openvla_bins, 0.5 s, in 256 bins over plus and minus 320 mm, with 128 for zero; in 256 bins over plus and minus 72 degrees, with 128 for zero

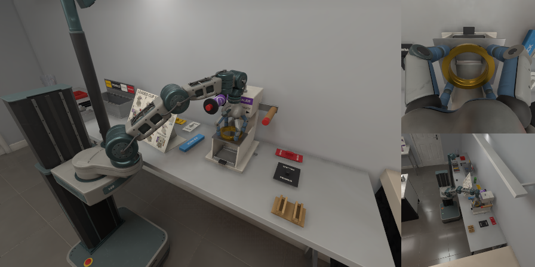R 154 -12 909, 0 85 52, -24 -50 83, 110, tips 0 -63 157, 64 0 157, 0 66 157, -65 0 157. Base. Camera 647, 2 -86 -52

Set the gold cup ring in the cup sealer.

128 128 128 128 128 128 151 128 128 128 128 128 128 128 128 128 128 128 128 128 128 128
